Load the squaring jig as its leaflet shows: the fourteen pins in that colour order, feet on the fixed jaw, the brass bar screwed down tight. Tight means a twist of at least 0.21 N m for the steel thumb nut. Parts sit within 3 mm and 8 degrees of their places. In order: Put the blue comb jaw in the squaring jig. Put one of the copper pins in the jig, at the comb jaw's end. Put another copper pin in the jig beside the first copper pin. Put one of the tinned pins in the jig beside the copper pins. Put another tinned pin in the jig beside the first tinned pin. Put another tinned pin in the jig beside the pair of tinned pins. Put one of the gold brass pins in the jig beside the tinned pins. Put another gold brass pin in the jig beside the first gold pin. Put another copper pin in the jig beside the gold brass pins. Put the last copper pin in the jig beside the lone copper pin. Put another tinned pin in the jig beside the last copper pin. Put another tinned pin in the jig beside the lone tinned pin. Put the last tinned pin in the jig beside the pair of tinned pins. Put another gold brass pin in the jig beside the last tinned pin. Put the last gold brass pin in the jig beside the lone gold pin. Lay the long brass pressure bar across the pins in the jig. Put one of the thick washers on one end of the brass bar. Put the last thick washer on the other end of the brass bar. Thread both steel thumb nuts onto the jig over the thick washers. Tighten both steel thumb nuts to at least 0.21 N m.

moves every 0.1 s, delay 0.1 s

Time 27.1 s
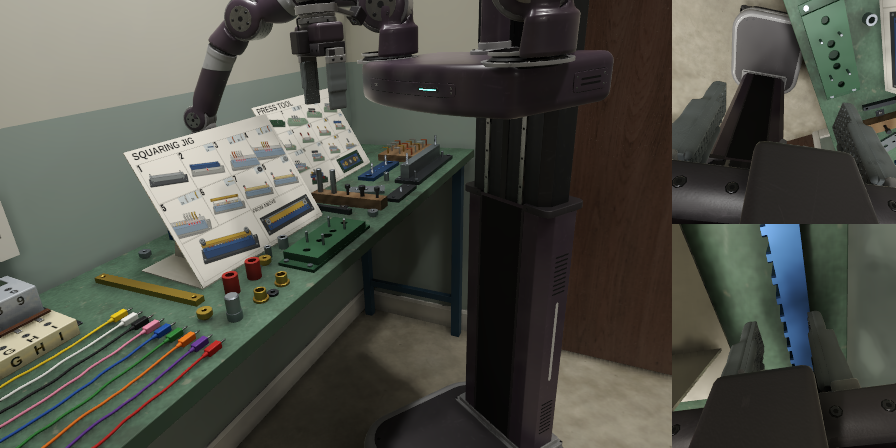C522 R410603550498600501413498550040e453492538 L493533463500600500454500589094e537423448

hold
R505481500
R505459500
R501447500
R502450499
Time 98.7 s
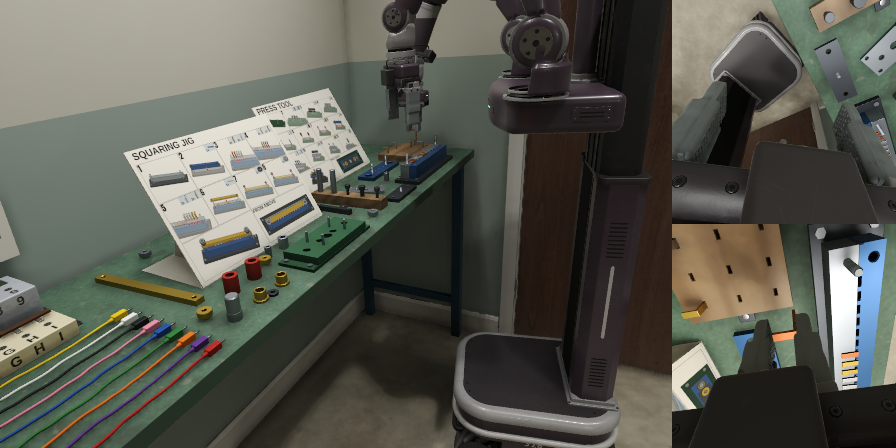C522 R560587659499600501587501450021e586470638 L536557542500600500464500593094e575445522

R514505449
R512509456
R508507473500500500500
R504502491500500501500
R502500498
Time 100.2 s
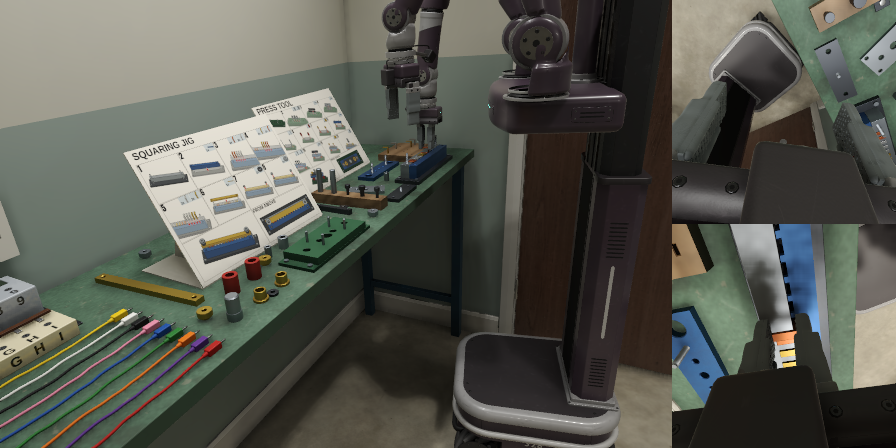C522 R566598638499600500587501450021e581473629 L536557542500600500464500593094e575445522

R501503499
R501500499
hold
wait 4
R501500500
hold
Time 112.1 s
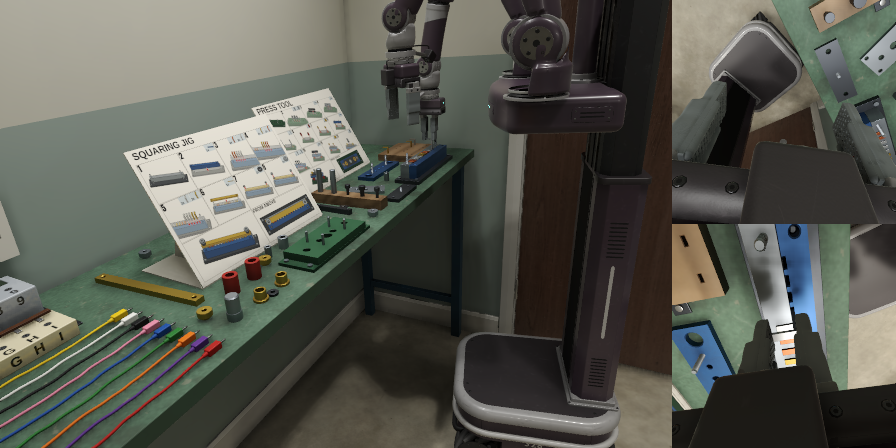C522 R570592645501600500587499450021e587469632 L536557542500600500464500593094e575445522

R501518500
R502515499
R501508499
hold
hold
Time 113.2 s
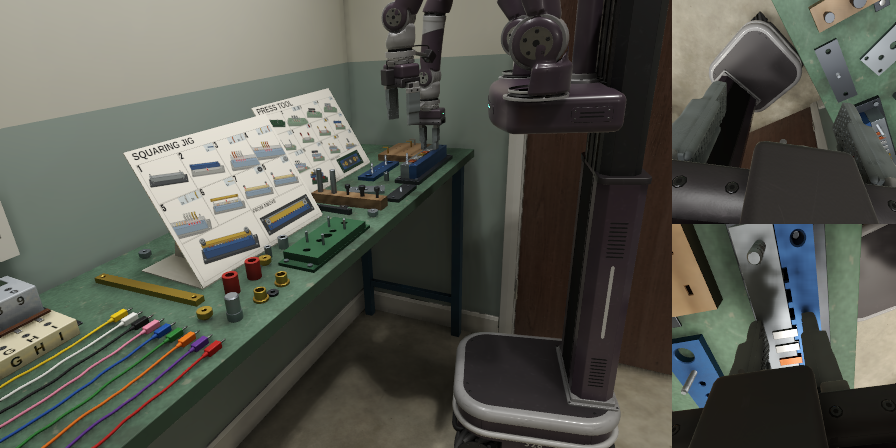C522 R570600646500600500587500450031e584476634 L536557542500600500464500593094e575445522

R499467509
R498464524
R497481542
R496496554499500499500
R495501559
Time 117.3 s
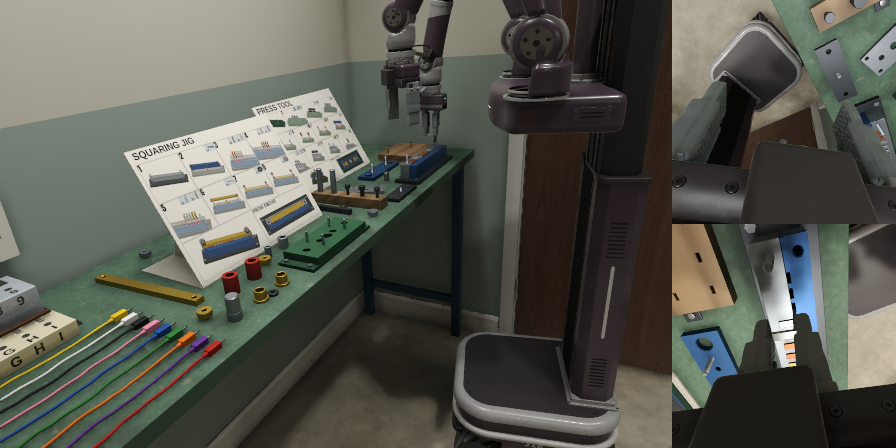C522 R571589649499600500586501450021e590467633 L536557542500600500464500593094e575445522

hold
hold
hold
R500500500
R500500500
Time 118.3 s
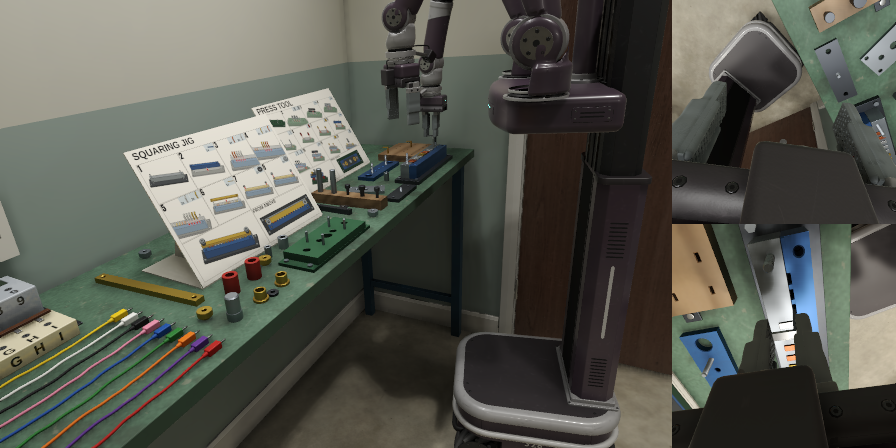C522 R571591649499600500587501450021e590468633 L536557542500600500464500593094e575445522

R500508500
R501513499
R501518499
R501515499
R501508500
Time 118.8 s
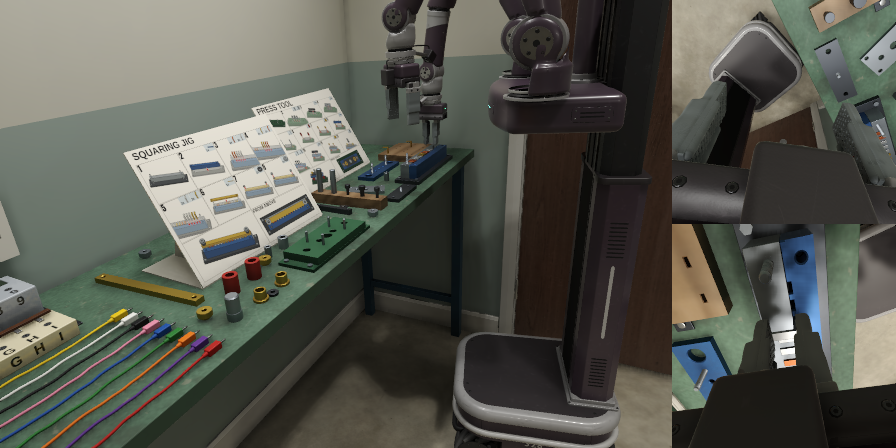C522 R571598649499600500587501451021e587474636 L536557542500600500464500593094e575445522

R501503500
hold
hold
hold
R501499499500500500510
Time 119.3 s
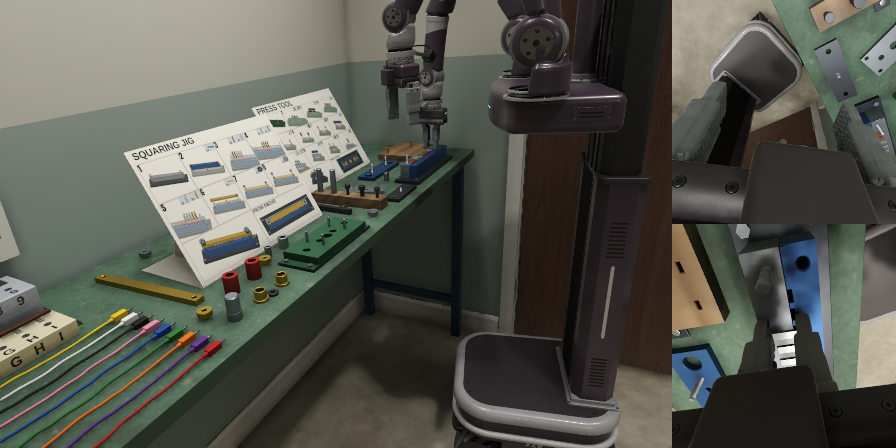C522 R572600649498600501587502451021e586476637 L536557542500600500464500593094e575445522

hold
hold
hold
R499487504
R497466511
R494464525500500499500
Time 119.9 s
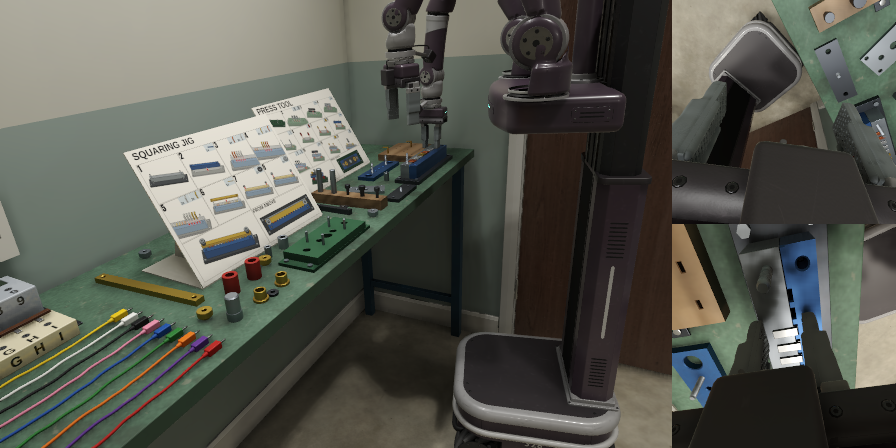C522 R571598650498600501587502451031e587474636 L536557542500600500464500593094e575445522

R490482543
R486496556499500498500
R485500560
R485501560500501499500
R486503559500501499500
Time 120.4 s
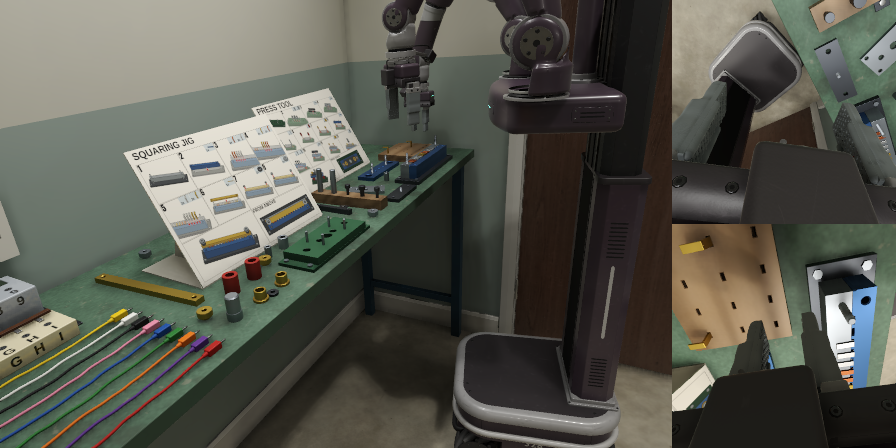C522 R565589674500600499587499451031e589474645 L536557542500600500464500593094e575445522

R489513548500500499500
R494532529
R497536513
R499525503
R500512499
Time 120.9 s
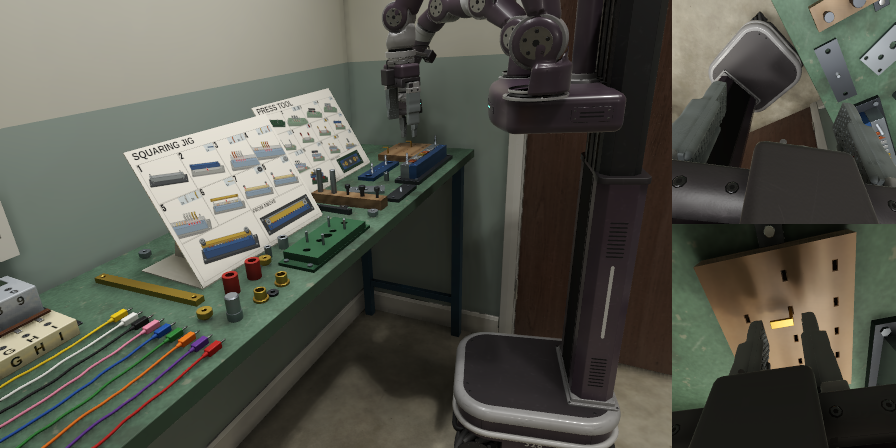C522 R559600696503600498587497450031e586493658 L536557542500600500464500593094e575445522

hold
R501500499
hold
hold
R500499499500500500479
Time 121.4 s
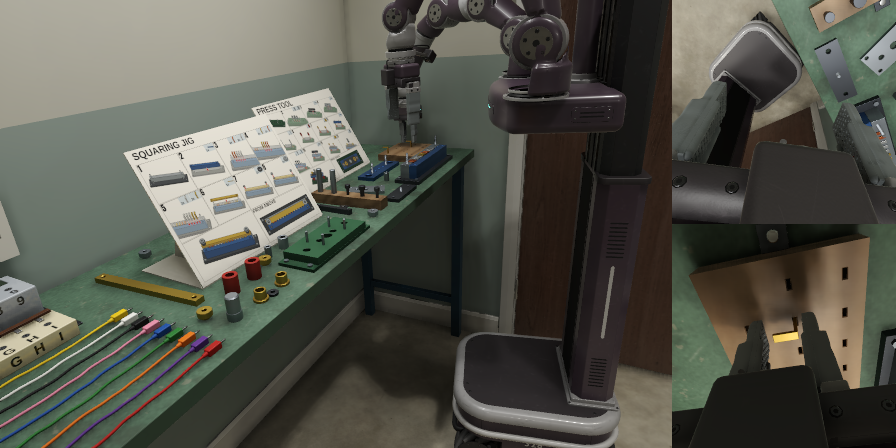C522 R559603696502600499587498450031e585495658 L536557542500600500464500593094e575445522

hold
hold
hold
R500490499
R500476499
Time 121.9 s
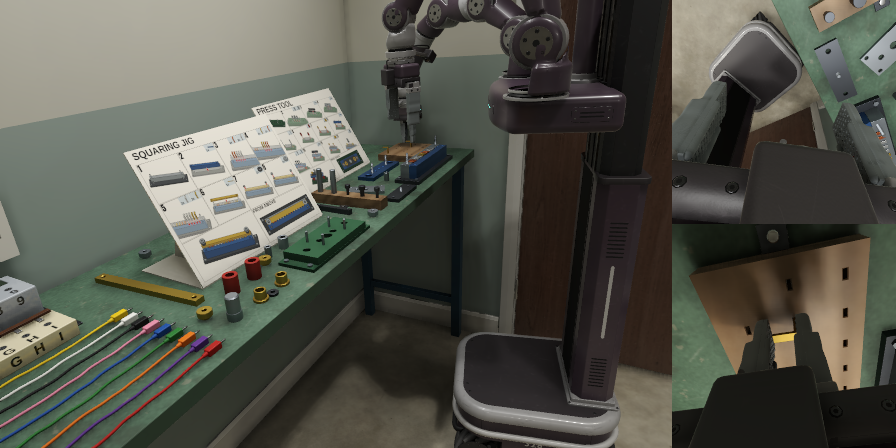C522 R559603696502600499587497450021e585496658 L536557542500600500464500593094e575445522

R500460499
R500446498
R505450484
R513470462500500500500
R518487447
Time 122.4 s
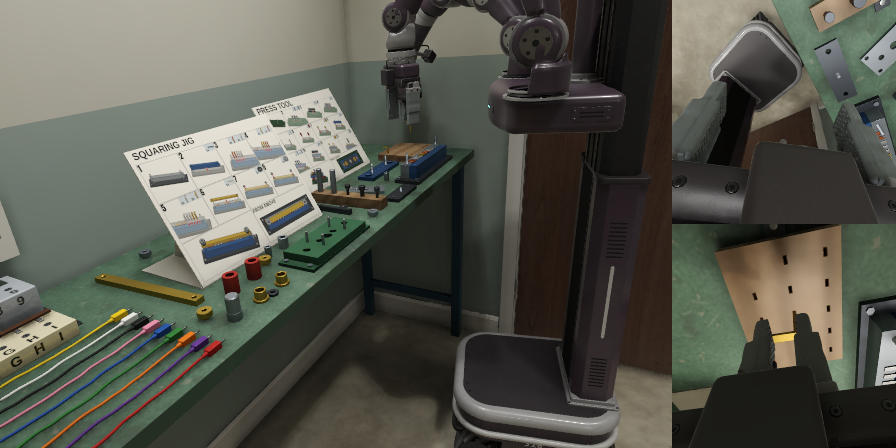C522 R560583693502600499587498450021e589479652 L536557542500600500464500593094e575445522

R520495441500500501500
R520498440
R520499440499500501500
R518510448
R513528465500500500500
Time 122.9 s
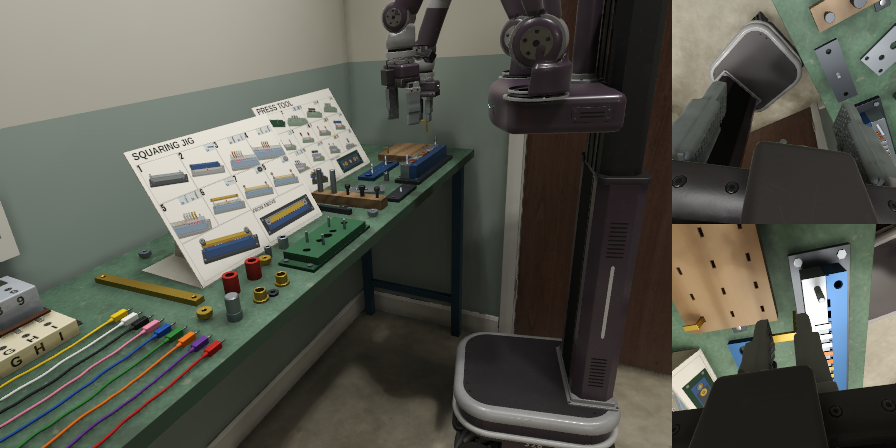C522 R570580663499600501587501450021e595463636 L536557542500600500464500593094e575445522

R507530481
R503514493
R501502498
hold
hold
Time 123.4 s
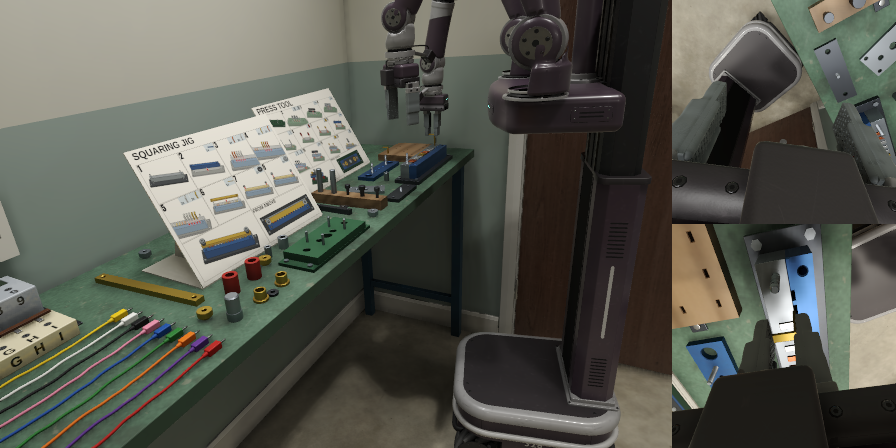C522 R573590653499600501587501450021e592468635 L536557542500600500464500593094e575445522

hold
R500502499
R501506499
R501507499
R501508499
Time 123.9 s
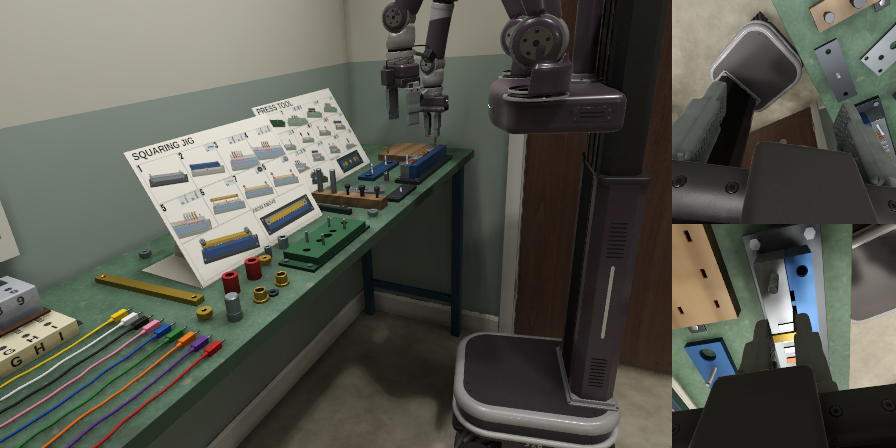C522 R574591653499600501587501450021e591469636 L536557542500600500464500593094e575445522

R501513499
R501518499
R501515499
R501508499
R501503499
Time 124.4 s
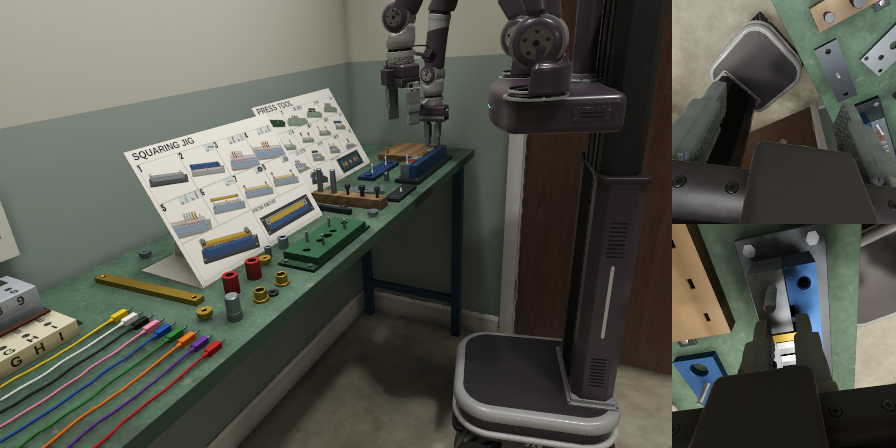C522 R574599653499600501587501450021e588475639 L536557542500600500464500593094e575445522

hold
hold
hold
R501499499500500500510
hold
hold
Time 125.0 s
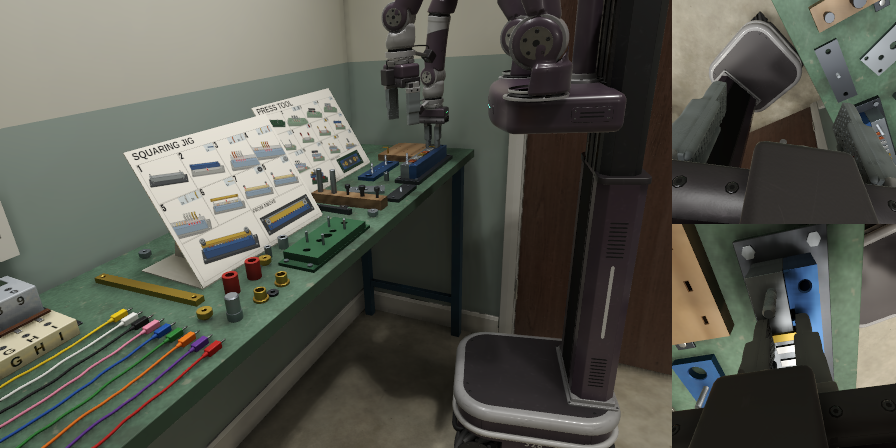C522 R574600653499600501587501450022e587476639 L536557542500600500464500593094e575445522

hold
R497487502
R491466506
R480464513
R465481523499500499500
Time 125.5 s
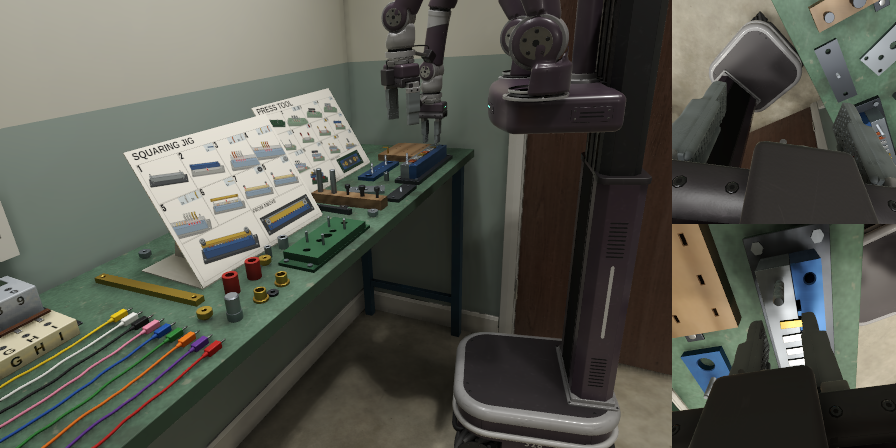C522 R572593654499600501587501450031e589471637 L536557542500600500464500593094e575445522

R454496531
R451500534499500499500
R451501534
R452503532500500499500
R462514525
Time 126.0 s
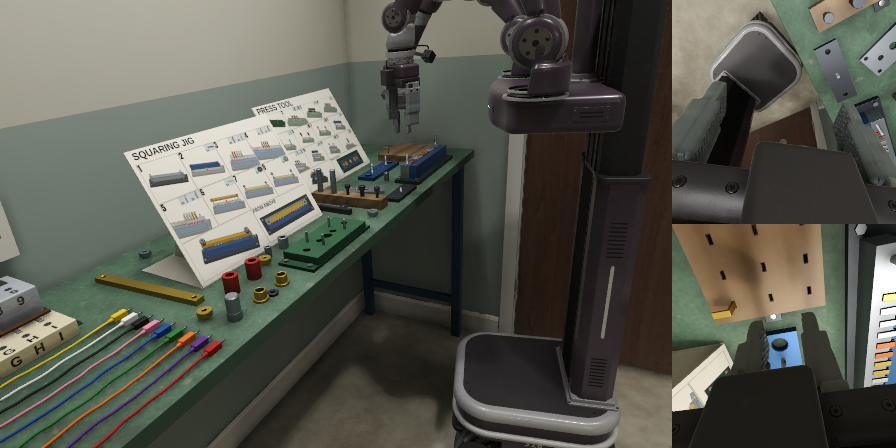C522 R548589670502600499587498450031e580478641 L536557542500600500464500593094e575445522

R477531515
R490535507
R498525502
R501512499
R501504499
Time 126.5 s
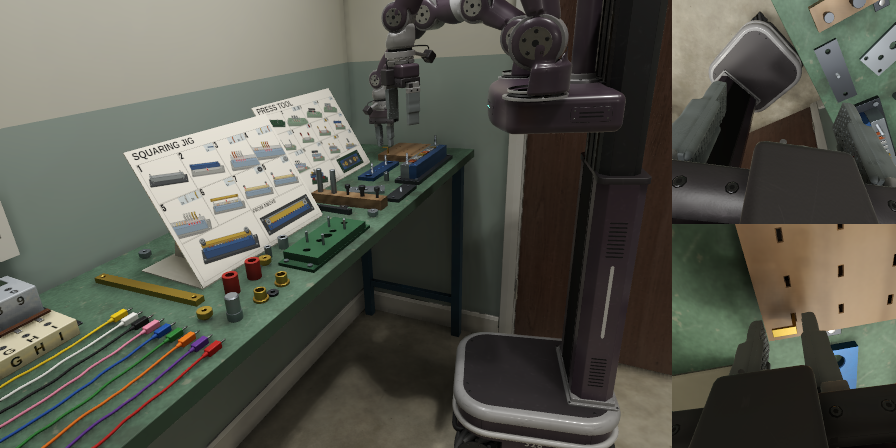C522 R536602678503600499587497450031e572496646 L536557542500600500464500593094e575445522

hold
hold
hold
R501499499500500500479
hold
hold
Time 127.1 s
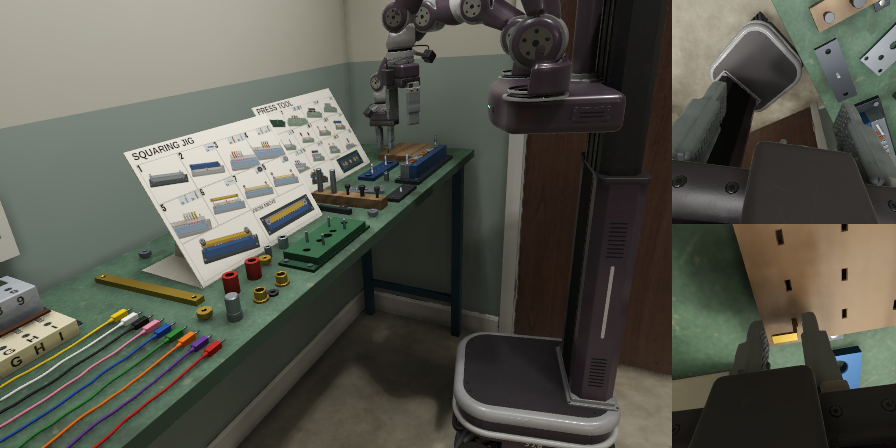C522 R536604678502600499587498450029e572497647 L536557542500600500464500593094e575445522

hold
R500490499
R499476500
R499460500
R501446499
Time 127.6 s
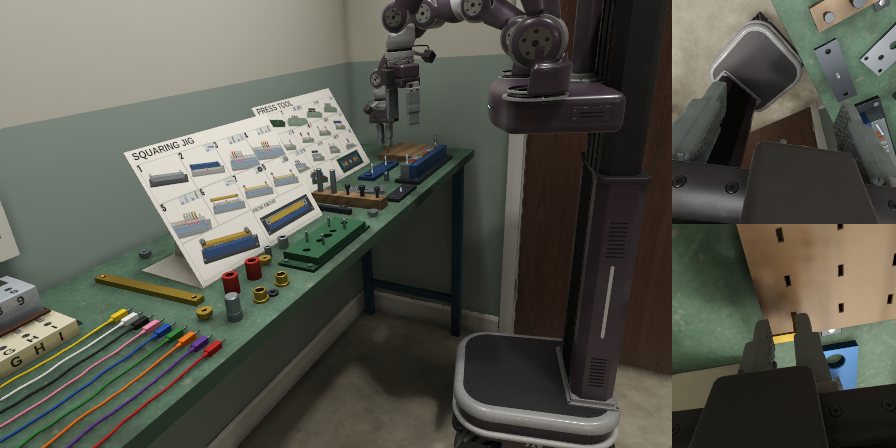C522 R535599678502600499587498450021e572494646 L536557542500600500464500593094e575445522

R514450491
R535470480500500500500
R549487472
R554494469500500500500
R556498468500500501500
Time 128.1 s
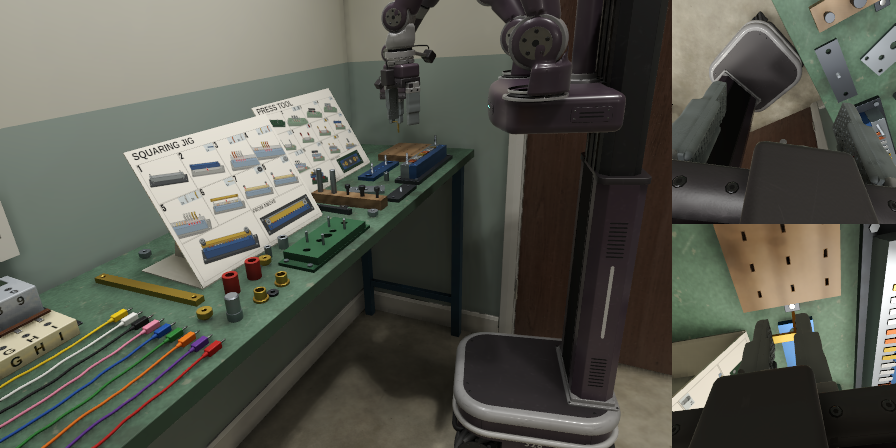C522 R548580671501600500587500450021e583472639 L536557542501600500464500593094e575445522

R556499468
R548510473500500500500
R532529481
R517531489
R507515496
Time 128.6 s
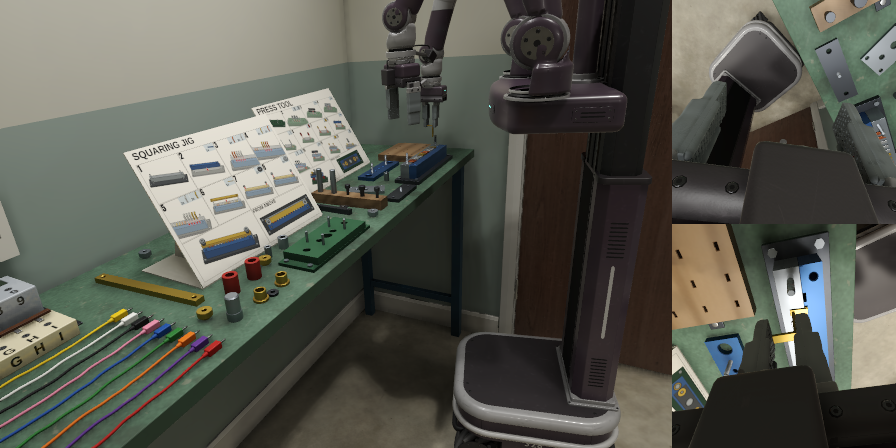C522 R574586657499600501587501450021e594466636 L536557542500600500464500593094e575445522

hold
hold
hold
hold
R501503499
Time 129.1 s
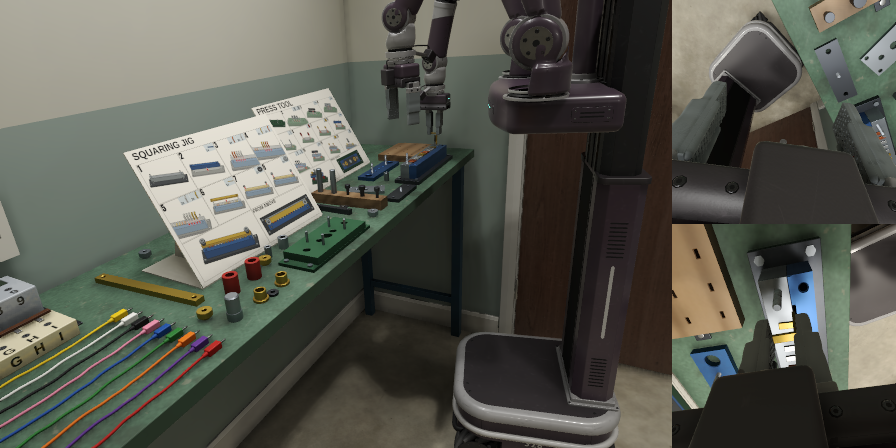C522 R576590656499600501587501450021e593468637 L536557542500600500464500593094e575445522

R501506499500500499500
R501507499
R501508499500500500500
R501513499
R501517499
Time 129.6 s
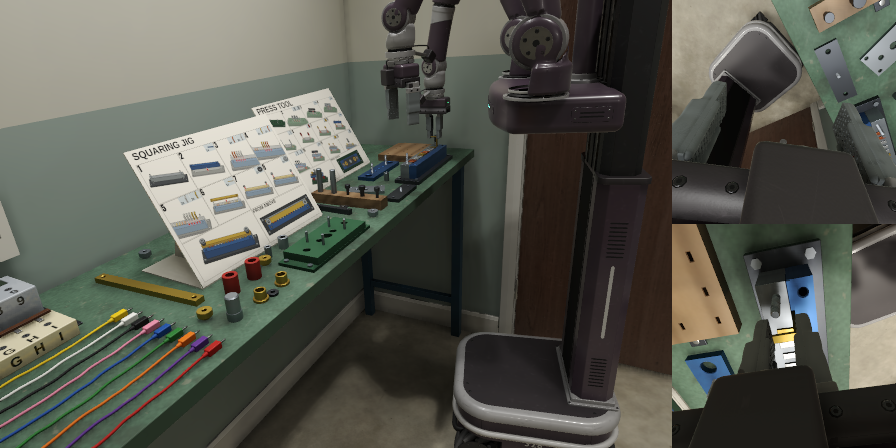C522 R576594656500600500587500450021e592471639 L536557542500600500464500593094e575445522

R500514499
R501508499
R501503499
hold
hold
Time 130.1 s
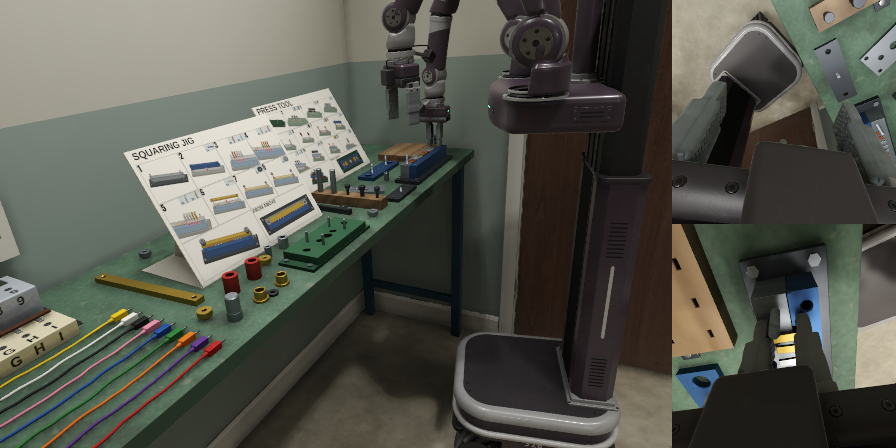C522 R576600656500600500587500450021e589476641 L536557542500600500464500593094e575445522

hold
R500499499500500500510
hold
R501499499
hold
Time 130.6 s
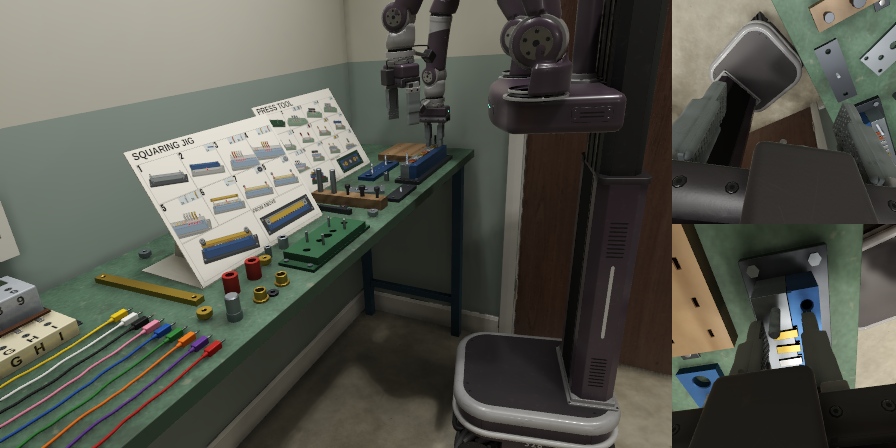C522 R576600656500600500587500450031e589476641 L536557542500600500464500593094e575445522

R501495499
R500475499
R499457498500499500500
R494461488500495500500
R488475477500490500500
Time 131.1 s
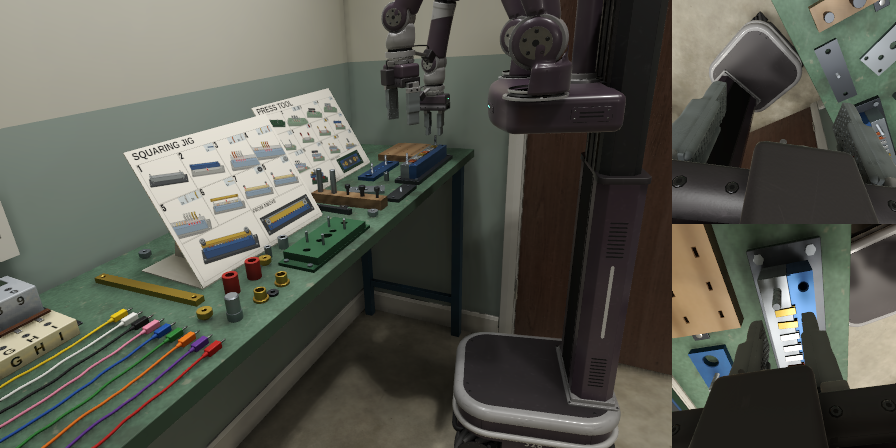C522 R575588656499600501588501452031e593468637 L536557542500600500464500593094e575445522

R482488470499487499500
R479496466499485499500
R479499464499484500500
R479500463499484501500
R479499463499484501500
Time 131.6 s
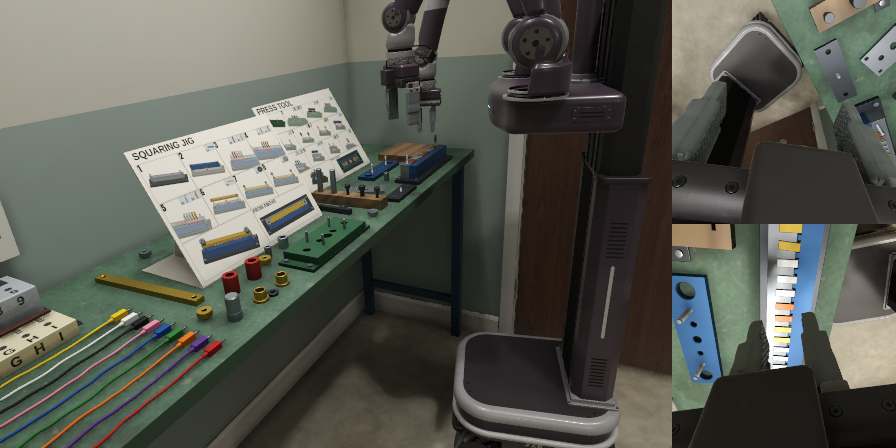C522 R565584638500600501597500477031e589463624 L536557542500600500464500593094e575445522

R481499466499485500500
R488499478499491500500
R496500492499497501500
hold
hold
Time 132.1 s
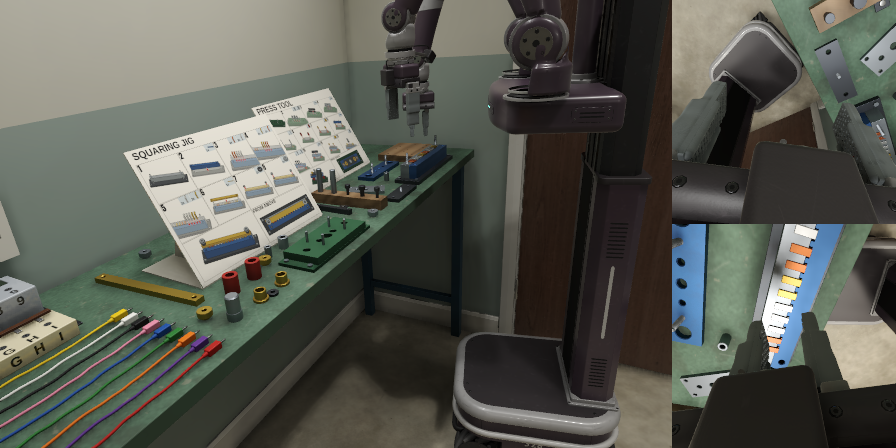C522 R558584627500600501600500494031e584463616 L536557542500600500464500593094e575445522

hold
hold
R501499499 B501501501
B504504503
B508509507
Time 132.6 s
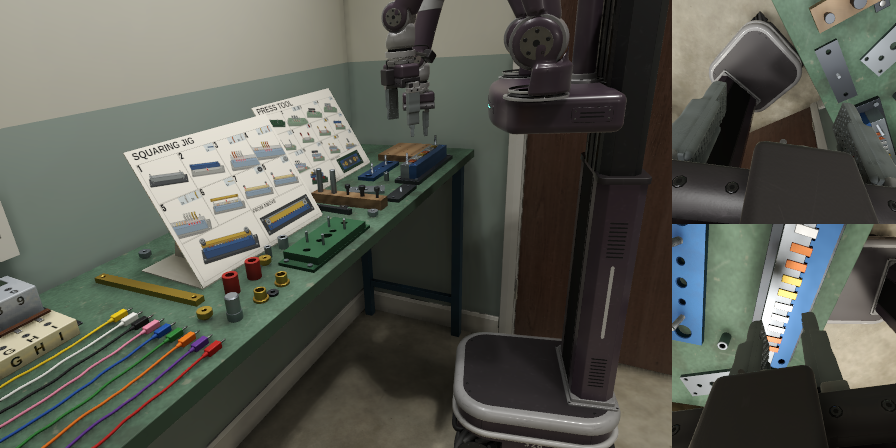C522 R558584626500600500600500494031e584463616 L536557542500600500464500593094e575445522

B513513511
B517518515
B521523518
B525527522
B529530525
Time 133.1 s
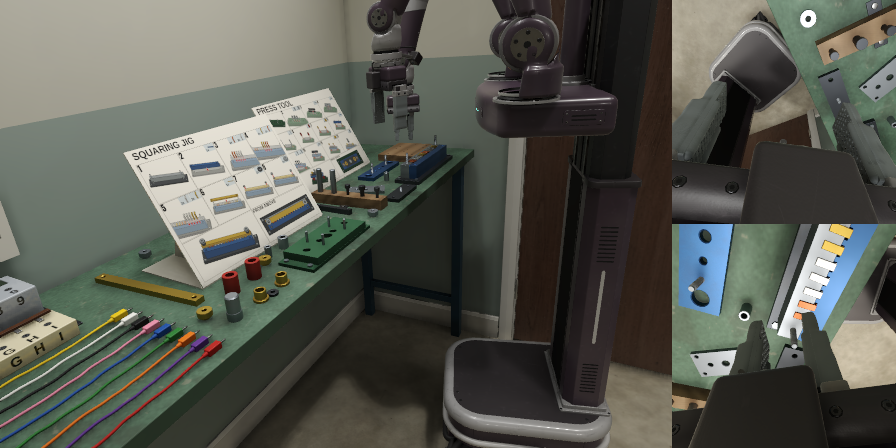C522 R543584615500600500600500499031e571463608 L525557530500600500459500591094e566445514

B532534528
B535538531
B538541533
B540544535
B542546538
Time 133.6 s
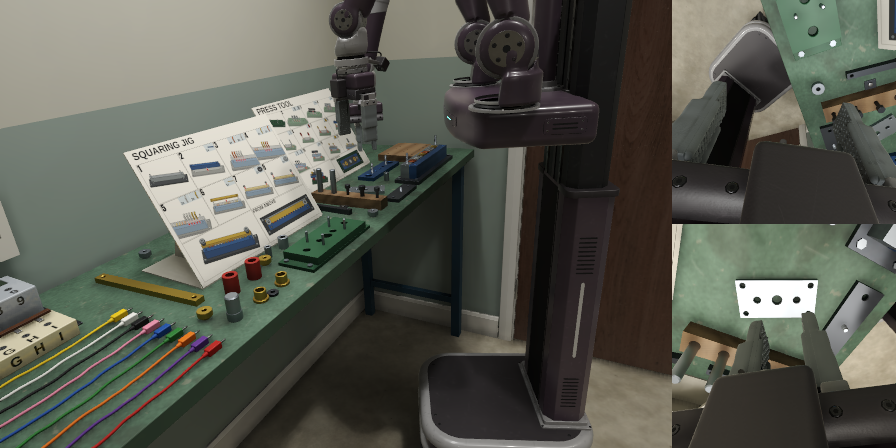C522 R512584589500600500599500511031e543463586 L505557502500600500449500586094e548445492

B544549540
B546551540
B547552541
B547552543
B548553543
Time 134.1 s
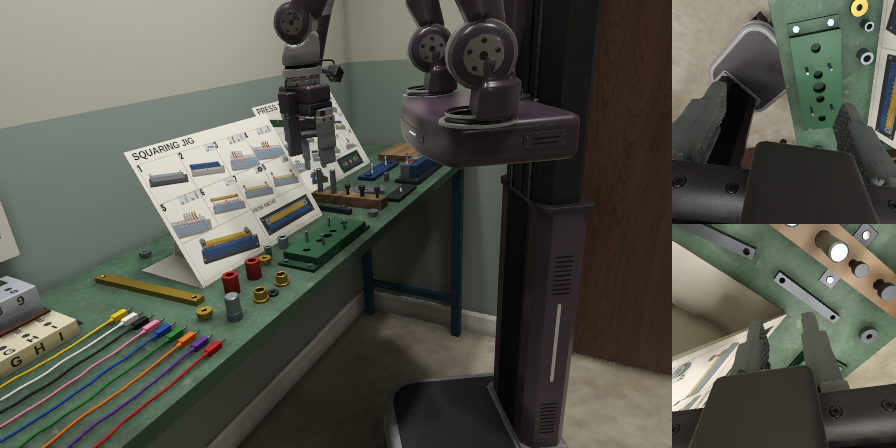C522 R476584548500600500596500527031e508463551 L483557461500600500436500577094e528445459

B548553542
B547553542
B546552542
B546550541
B544548539
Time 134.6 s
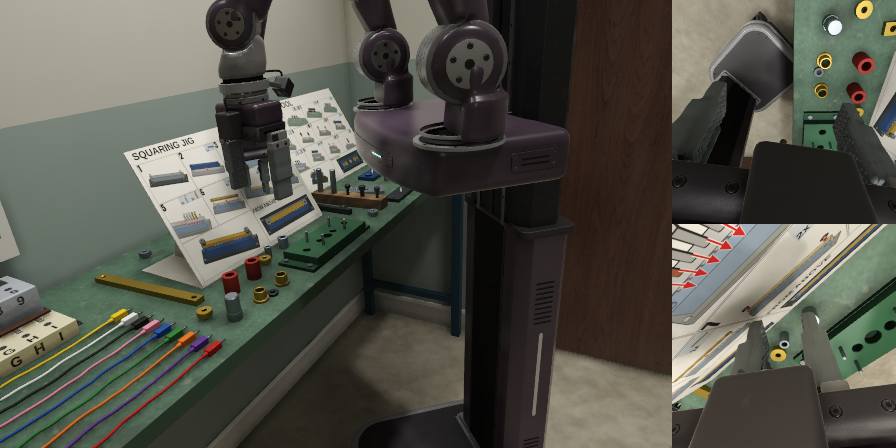C522 R447584500500600500591500542031e477463508 L467557415500600501424500565094e512445420

B542546537
B540544536
B538541533
B535538530
B532534528
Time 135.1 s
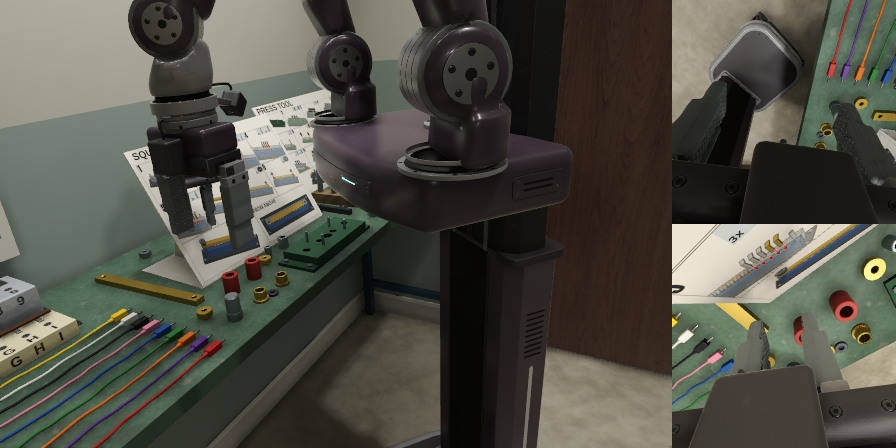C522 R428584456500600500584500554031e456463467 L460557375500600501416500554094e503445386

B528530525
B524526522
B521522518
B517518514
B513514511
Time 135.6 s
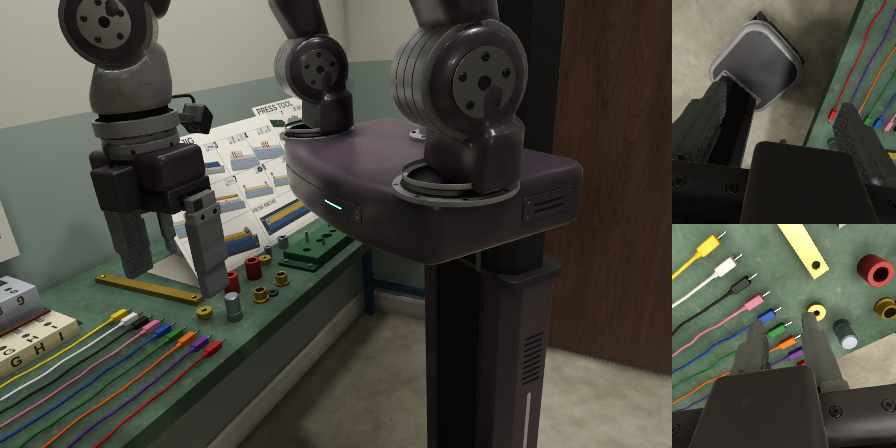C522 R419584428500600500579500561031e446463440 L458557350500600501412500547094e501445363

B509509508
hold
hold
hold
hold
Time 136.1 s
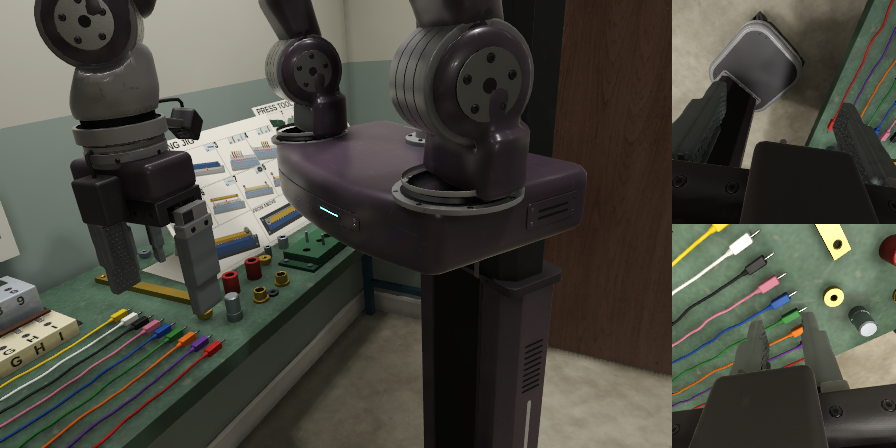C522 R418584422500600500578500563031e444463432 L458557345500600501411500545094e500445357

hold
hold
hold
hold
R491499516500492500507
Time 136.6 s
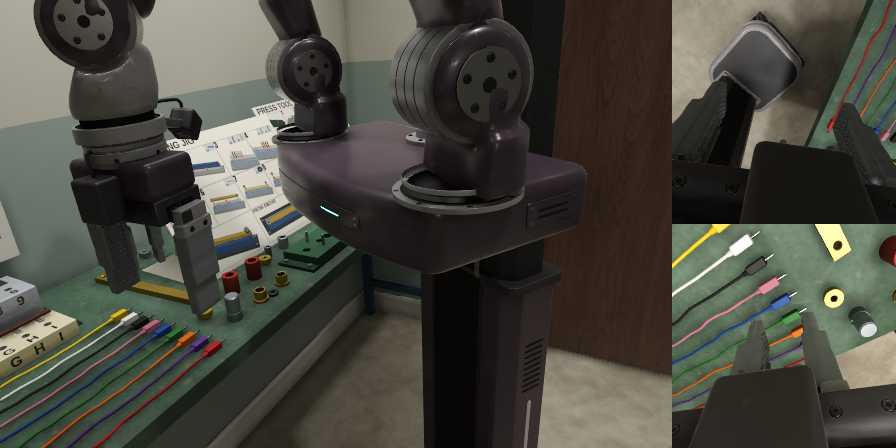C522 R417584422500600500578500563031e444463432 L458557345500600501411500545094e500445357

R480500531500484500500
R476501536500482500500
R476501536501482500500
R476502536502484500500
R478504537504487499500
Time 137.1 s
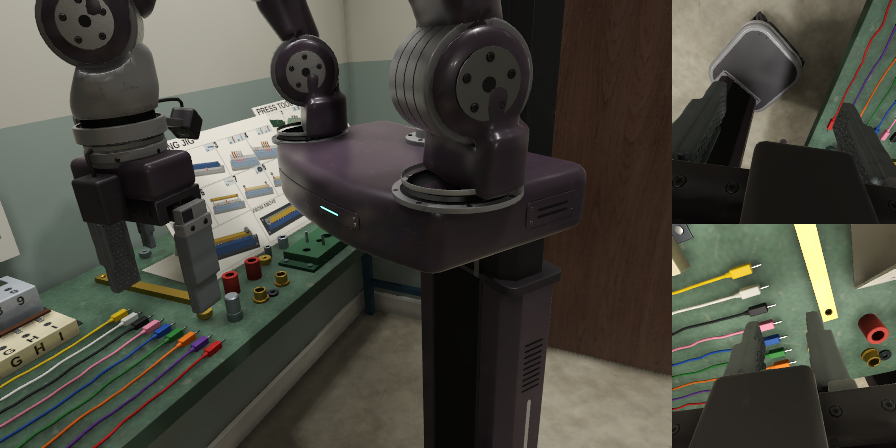C522 R406584439501600500557500582038e438465442 L458557345500600501411500545094e500445357

R479506537506490497500
R480507535507493497500
R488504522505496498500
R497501508
hold
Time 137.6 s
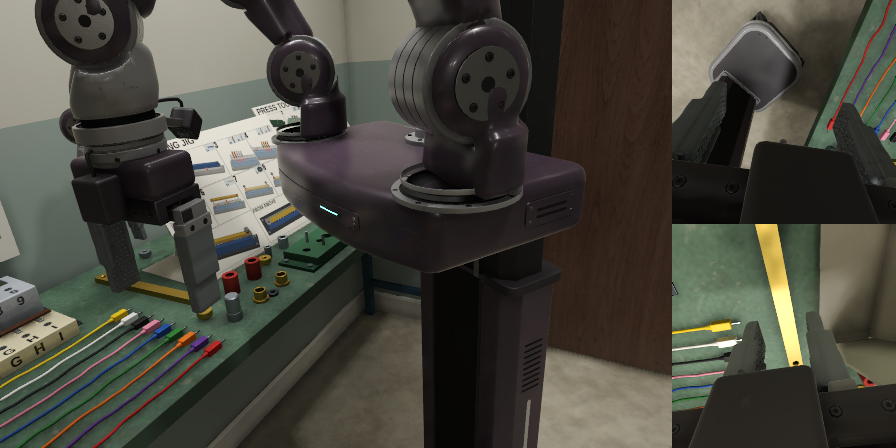C522 R396588454505600508544491589038e430472449 L458557345500600501411500545094e500445357

R501498500501500501500
hold
R501503499
R504522500
R506542500501500500500
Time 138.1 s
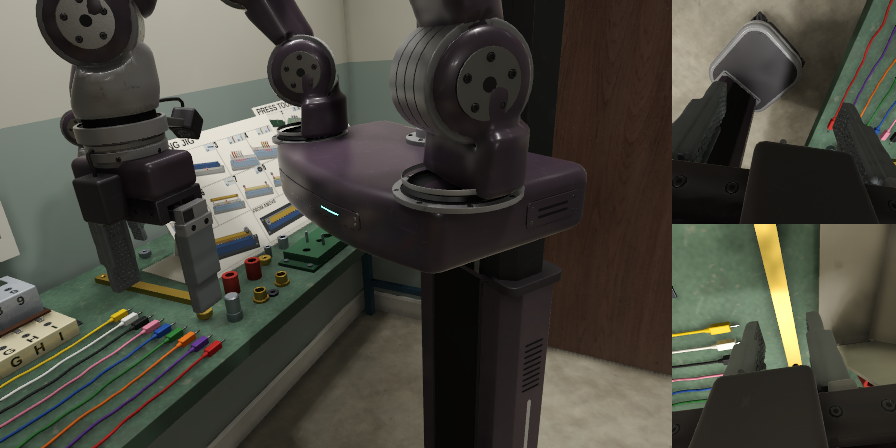C522 R396589454504600509544490589038e430472449 L458557345500600501411500545094e500445357

R505547500
R504541500
R502529500
R502518500
R502507500
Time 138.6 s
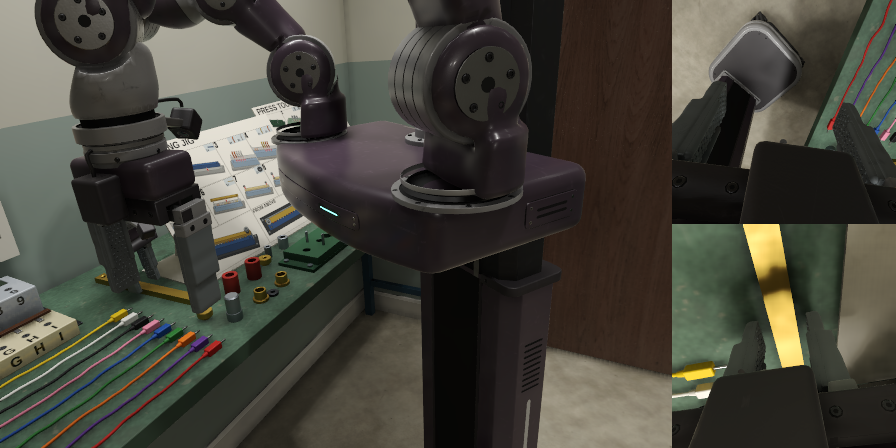C522 R398611455505599510544489589038e422489449 L458557345500600501411500545094e500445357

R501501500
hold
hold
R501500500
R501501500500500500472
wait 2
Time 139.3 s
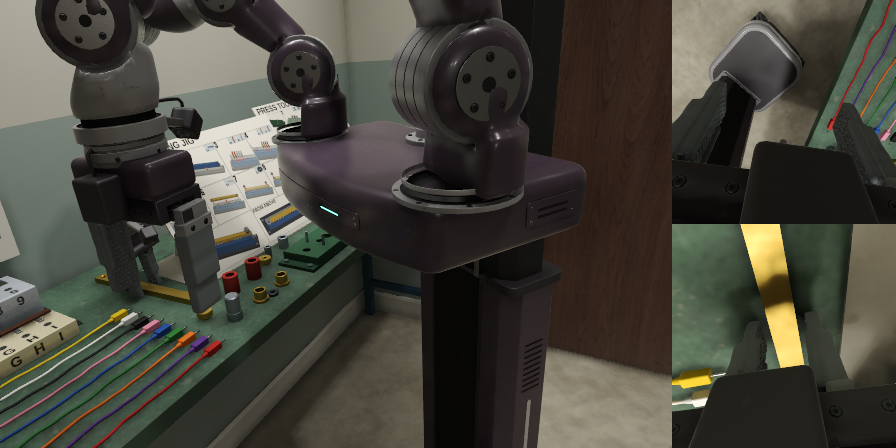C522 R398612455505599510544489589022e421491449 L458557345500600501411500545094e500445357

hold
R501496500
R501484500
R501468499
R501452499
R501440499
